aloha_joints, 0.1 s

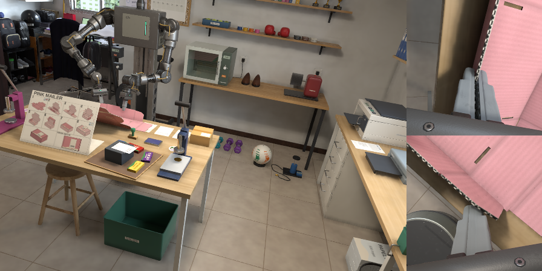R joints 53 32 -112 95 -14 -33 77, 443 -121 45, 32 37 -87, 76 -65 1, 0. L joints 10 1 -42 88 22 -79 -74, 471 64 61, 31 -2 -95, 95 -8 31, 3. Torso joints 907. Base. Camera 2468 927 914, -90 -12 -42, -19 97 13
[0.171, 0.023, -0.736, 1.534, 0.388, -1.383, -1.299, 0.02, 0.933, 0.553, -1.953, 1.660, -0.243, -0.573, 1.347, 0.00, 0.907, 0.000, 0.000, 0.000]

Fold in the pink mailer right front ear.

[0.169, 0.015, -0.721, 1.520, 0.379, -1.378, -1.304, 0.00, 0.989, 0.544, -1.923, 1.595, -0.319, -0.478, 1.388, 0.00, 0.908, 0.000, 0.000, 0.000]
